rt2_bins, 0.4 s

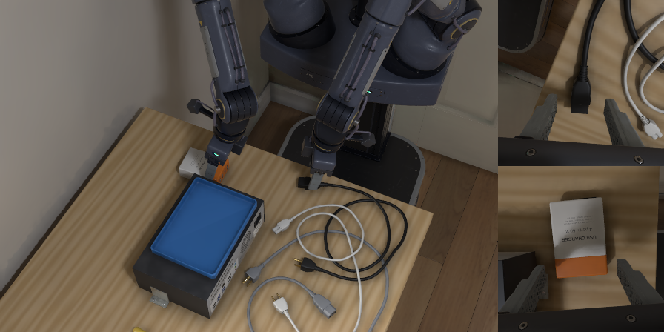R 489 -189 64, 0 -26 -97, -100 -1 0, 81. L 436 26 50, 5 -17 -99, 96 30 0, 53. Camera 1363 299 1391, -54 -25 -81, -38 92 -3

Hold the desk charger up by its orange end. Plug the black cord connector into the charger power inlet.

0 128 127 122 128 128 128 67 128 127 123 128 127 129 131
